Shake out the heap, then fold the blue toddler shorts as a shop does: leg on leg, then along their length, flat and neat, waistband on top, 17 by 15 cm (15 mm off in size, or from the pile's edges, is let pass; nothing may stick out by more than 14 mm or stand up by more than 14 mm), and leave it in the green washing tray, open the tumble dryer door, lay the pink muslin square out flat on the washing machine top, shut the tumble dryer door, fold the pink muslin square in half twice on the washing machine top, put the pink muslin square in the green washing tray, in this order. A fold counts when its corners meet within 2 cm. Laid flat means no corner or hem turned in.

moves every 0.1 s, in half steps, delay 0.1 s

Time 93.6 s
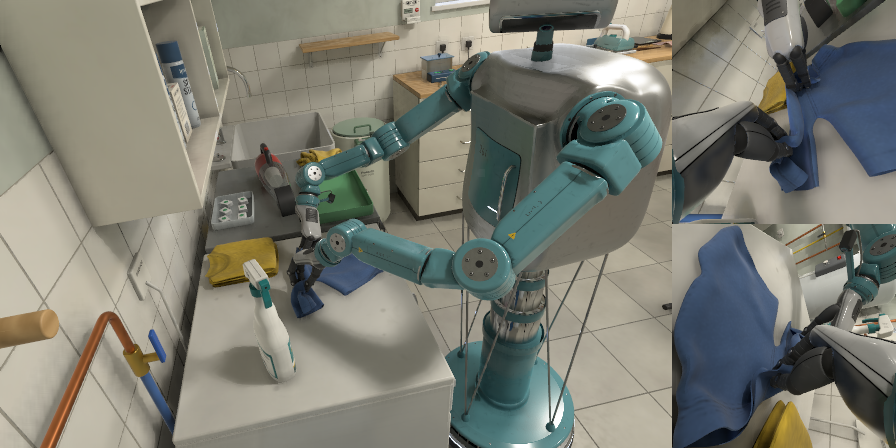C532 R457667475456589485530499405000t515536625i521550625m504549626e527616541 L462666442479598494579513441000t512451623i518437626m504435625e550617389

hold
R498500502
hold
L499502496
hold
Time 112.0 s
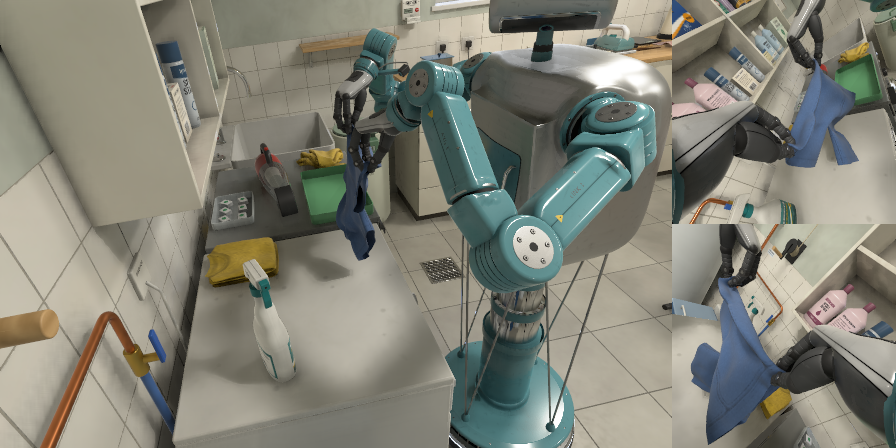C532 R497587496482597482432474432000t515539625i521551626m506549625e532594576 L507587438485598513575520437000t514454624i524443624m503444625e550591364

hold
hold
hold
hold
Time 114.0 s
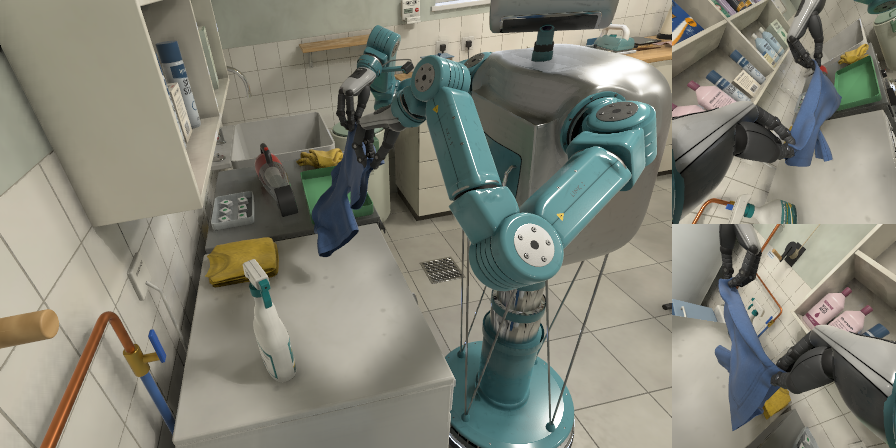C532 R501584497481596482432474432000t515539625i521551626m506549624e532593576 L511584439484598513575521437000t514454624i524443624m503444625e550590364

R397578482 L397576482
R419564487 L419564485
R477518497 L477520495
R554456511 L556458511
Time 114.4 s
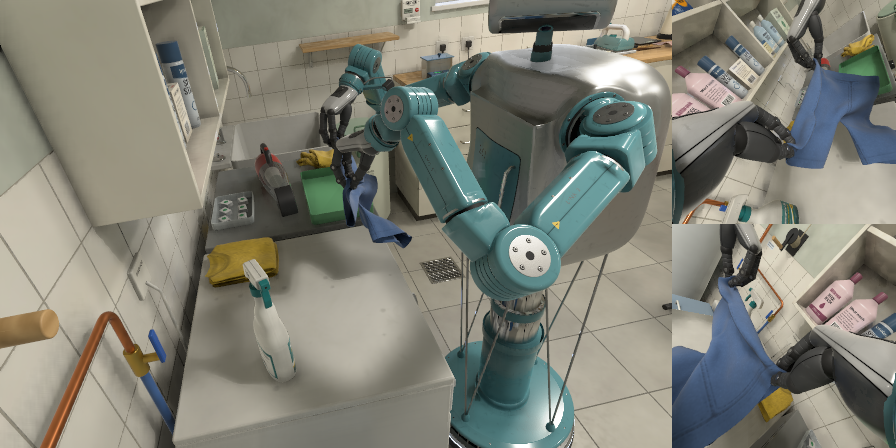C532 R486596494483597482431475432000t515539625i521551626m506549624e532599573 L496596436485598513575519437000t514454624i524443624m503444625e551596365

R603420518 L603420518
R583438515 L581438513498500502500
R533480506 L533478504
R500510500 L502508500
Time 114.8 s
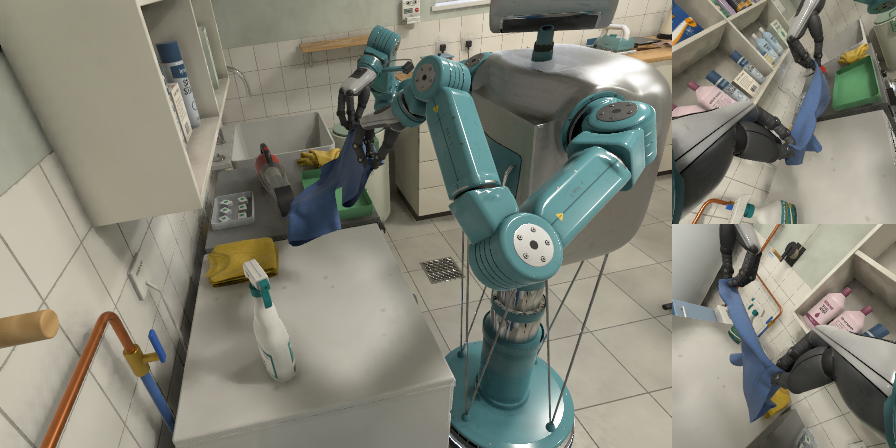C532 R501584497481596482432474432000t515539625i521551626m506549624e532593576 L511584439483598512575521437000t514454624i524443624m503444625e549589364

R496518501 L498518498
R502512502
L502504500
hold
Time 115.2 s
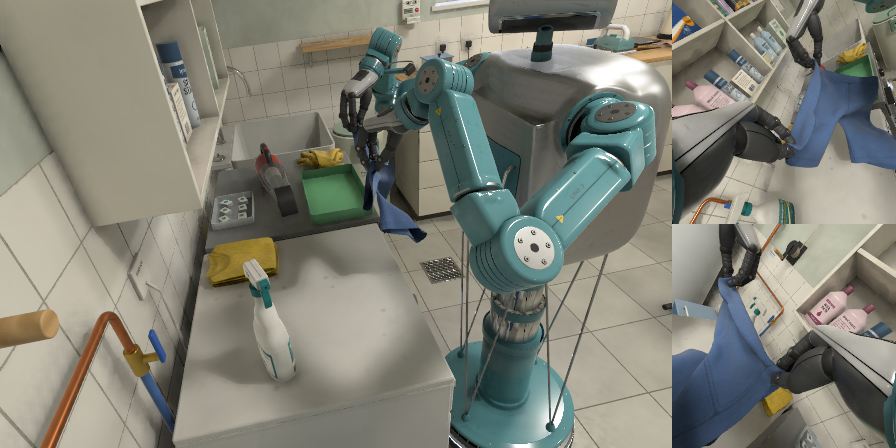C532 R501587497482597482432474432000t515539625i521551626m506549624e533594577 L511587439484598512575520437000t514454624i524443624m503444625e550591363

hold
L500500500
hold
hold
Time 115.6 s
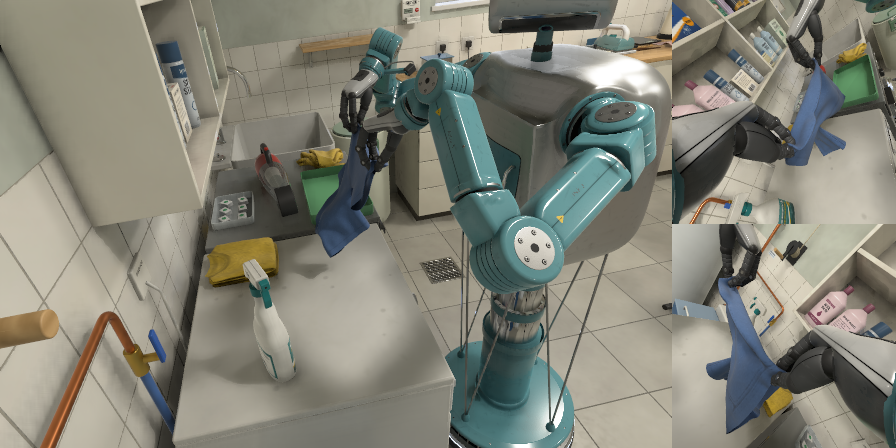C532 R501587497482597482432474432000t515539625i521551626m506549624e533594577 L511587439484598512575520437000t514454624i524443624m503444625e550591363

hold
hold
hold
hold
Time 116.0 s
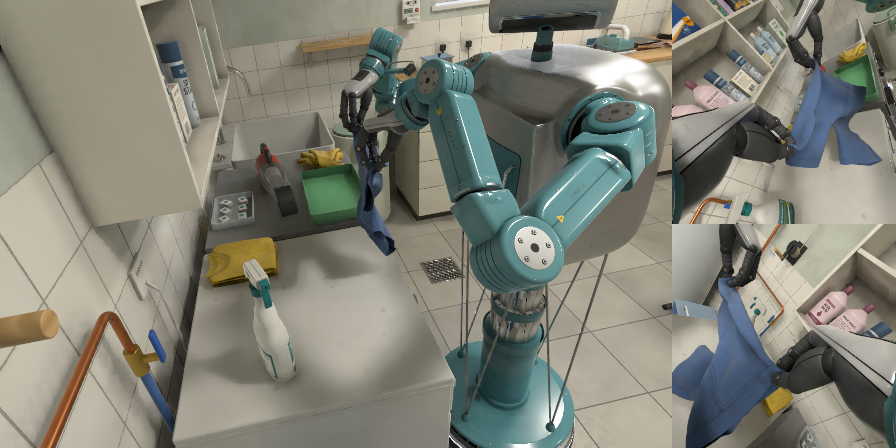C532 R501587497482597482432474432000t515539625i521551626m506549624e533594577 L511587439484598512575520437000t514454624i524443624m503444625e550591363

hold
hold
hold
hold
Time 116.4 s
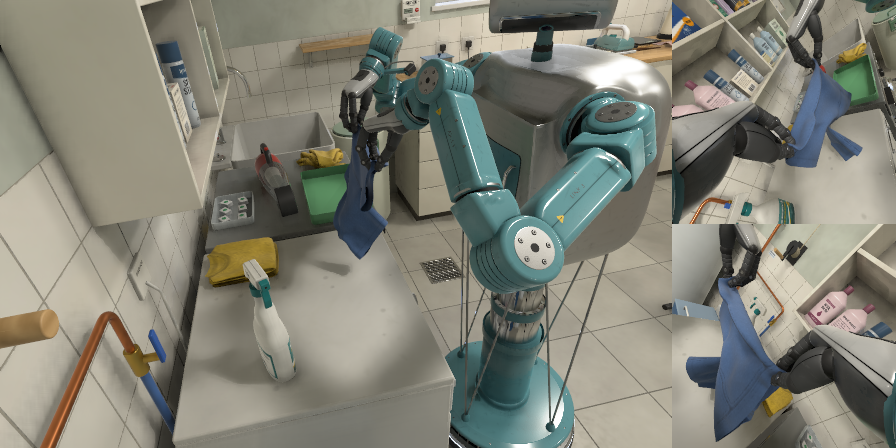C532 R501587497482597482432474432000t515539625i521551626m506549624e533594577 L511587439484598512575520437000t514454624i524443624m503444625e550591363

hold
hold
hold
hold
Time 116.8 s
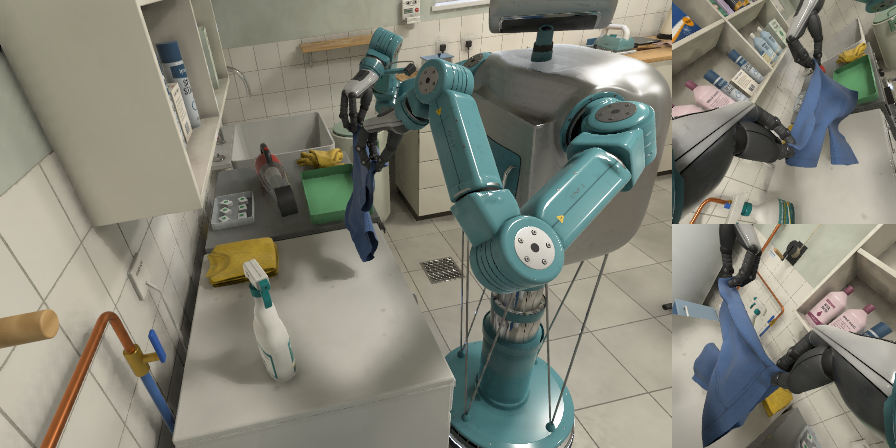C532 R501587497482597482432474432000t515539625i521551626m506549624e533594577 L511587439484598512575520437000t514454624i524443624m503444625e550591363

hold
hold
hold
hold
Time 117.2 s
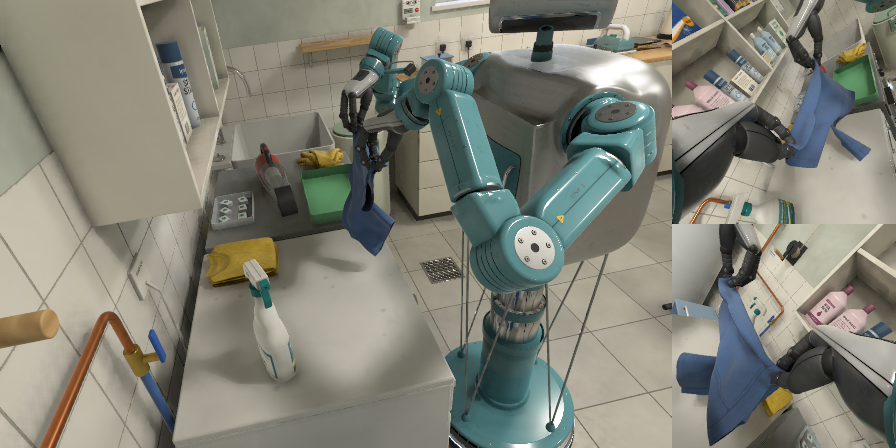C532 R501587497482597482432474432000t515539625i521551626m506549624e533594577 L511587439484598512575520437000t514454624i524443624m503444625e550591363

hold
hold
hold
hold
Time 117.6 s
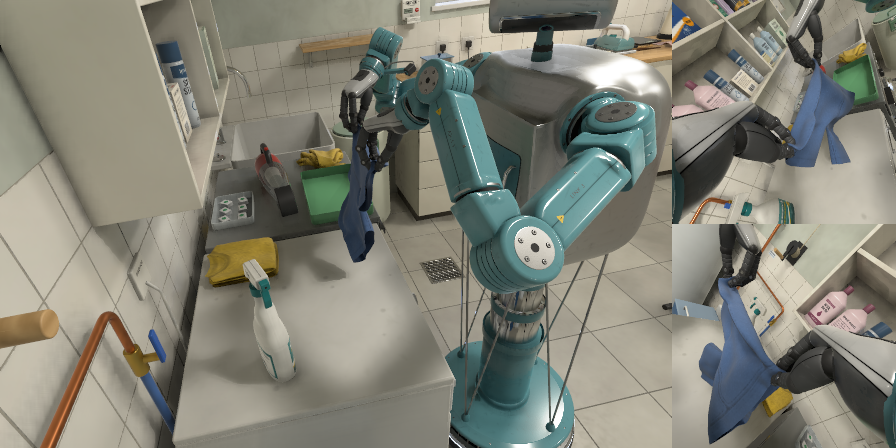C532 R501587497482597482432474432000t515539625i521551626m506549624e533594577 L511587439484598512575520437000t514454624i524443624m503444625e550591363

hold
hold
hold
hold
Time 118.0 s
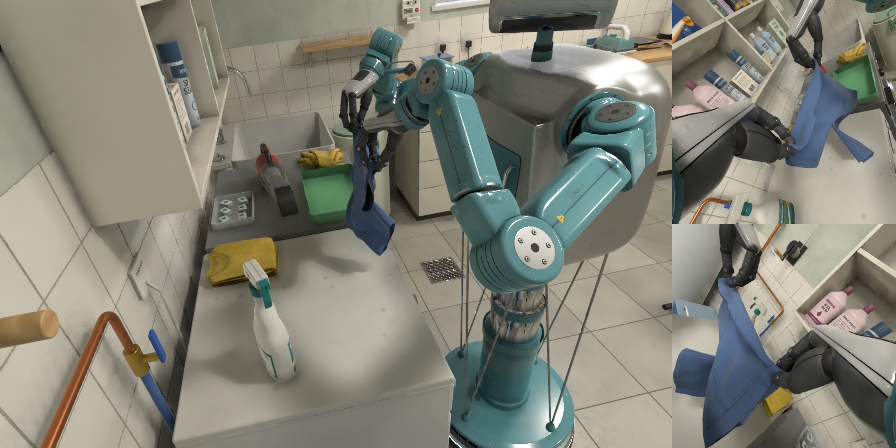C532 R501587497482597482432474432000t515539625i521551626m506549624e533594577 L511587439484598512575520437000t514454624i524443624m503444625e550591363

hold
hold
hold
hold
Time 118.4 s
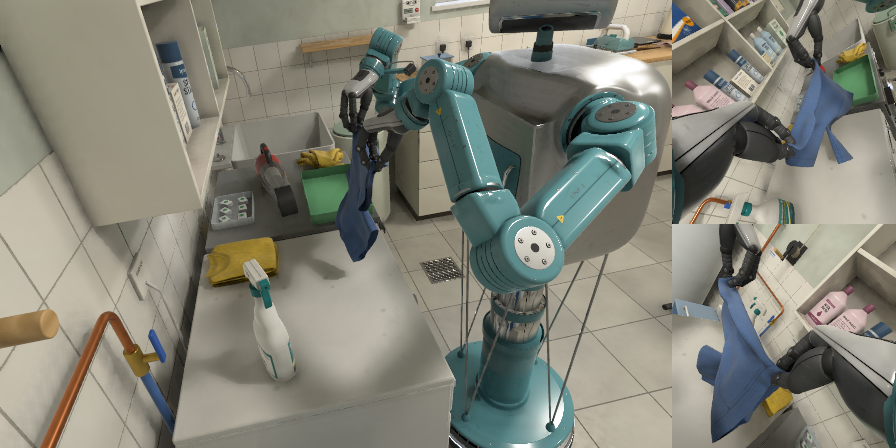C532 R501587497482597482432474432000t515539625i521551626m506549624e533594577 L511587439484598512575520437000t514454624i524443624m503444625e550591363

hold
hold
hold
hold
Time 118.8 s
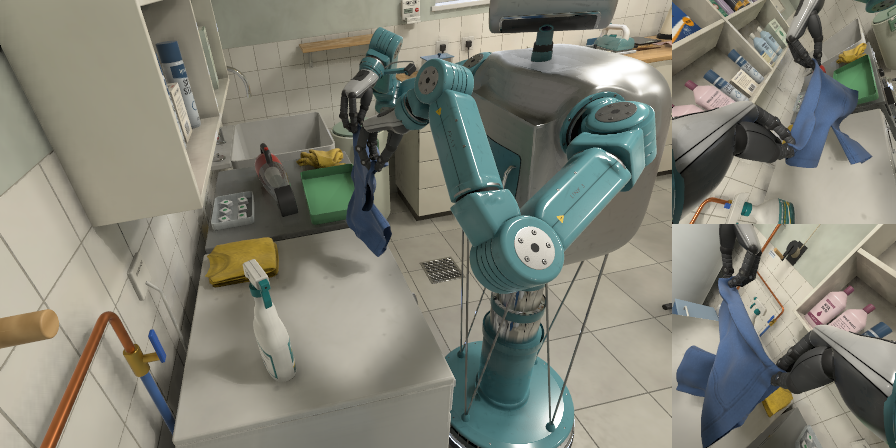C532 R501587497482597482432474432000t515539625i521551626m506549624e533594577 L511587439484598512575520437000t514454624i524443624m503444625e550591363

L502500500
R505508503503498495500 L507500505499500496500
R509516507505498491500 L514502510499502494500
R514528512508496487500 L523506517497502492500
